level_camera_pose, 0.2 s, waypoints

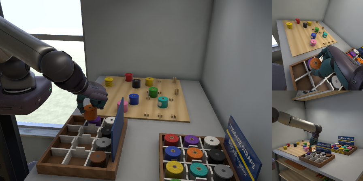R -146 349 627, -20 94 28, 81 -1 59, 27, tips 15 16 124, 15 73 126, 7 44 65, -10 42 58, -22 42 52. Base. Camera 455, 1 41 91, 100 -2 0
R463587407480594528581499559027t500500500i500500500m500500500r500500500l500500500 B500500500

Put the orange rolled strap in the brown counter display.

R464589398478594527577500564012t501508499i501492499l501500500
